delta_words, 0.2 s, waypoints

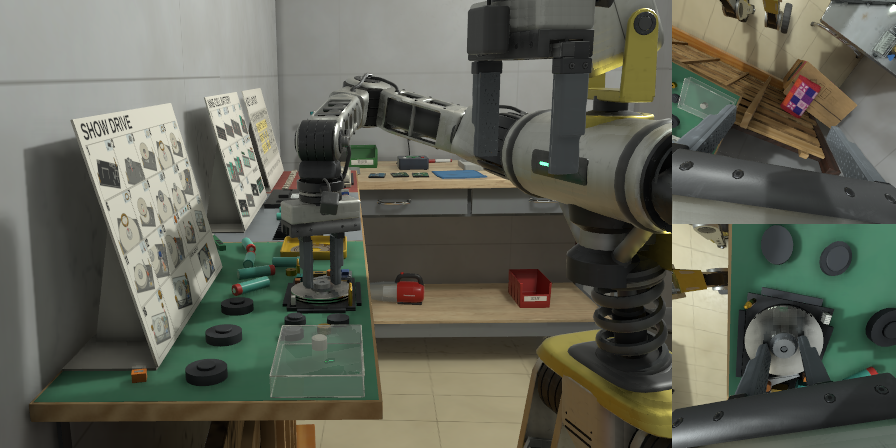R -26 304 980, 0 100 0, -92 0 -39, 34. L 153 64 557, 0 100 0, 27 0 -96, 110. Base. Camera 1348, 0 22 98, 100 2 0

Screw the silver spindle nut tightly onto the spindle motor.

R ccw 5 close 20 L right 0 tipaway 0 B500500500
